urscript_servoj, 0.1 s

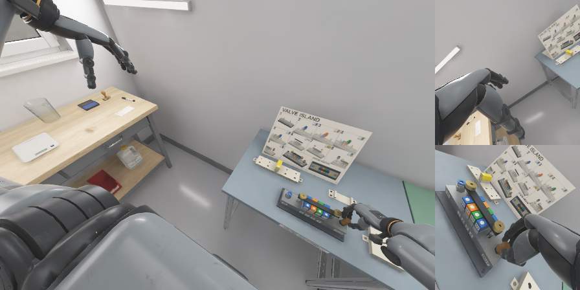R joints 23 78 -57 107 50 -26 27, 536 -326 87, -1 -1 -100, 91 41 -1, 12, tips 16 32 123, 25 62 125, 6 60 124, -13 40 64. L joints -40 76 85 120 101 -98 11, 330 508 553, 0 0 -100, -100 0 0, 96, tips 17 13 122, 29 -106 123, 6 -107 125, -18 -107 121. Torso joints 815. Base. Camera 119 40 720, 58 35 -73, 51 -86 0
servoj([0.3981, 1.3576, -0.9980, 1.8630, 0.8643, -0.4524, 0.4691]) # right
rq_move(223) # right
set_thumb([0.016, 0.032, 0.123]) # right
set_index([0.025, 0.062, 0.125]) # right
set_middle([0.006, 0.060, 0.124]) # right
set_ring([-0.013, 0.040, 0.064]) # right
servoj([-0.6917, 1.3187, 1.4826, 2.0971, 1.7625, -1.7077, 0.1928]) # left
rq_move(0) # left
set_thumb([0.017, 0.013, 0.122]) # left
set_index([0.029, -0.106, 0.123]) # left
set_middle([0.006, -0.107, 0.125]) # left
set_ring([-0.018, -0.107, 0.121]) # left
set_torso([0.815])
set_base([0.000, 0.000, 0.0000])

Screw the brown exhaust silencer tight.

servoj([0.2187, 1.2386, -0.8078, 1.8935, 0.4968, -0.6780, 0.9165]) # right
rq_move(255) # right
set_thumb([0.020, 0.052, 0.116]) # right
set_index([0.024, 0.050, 0.121]) # right
set_middle([0.006, 0.051, 0.120]) # right
set_ring([-0.013, 0.040, 0.061]) # right
servoj([-0.6918, 1.3171, 1.4827, 2.0963, 1.7620, -1.7077, 0.1906]) # left
set_base([0.000, 0.000, 0.0005])
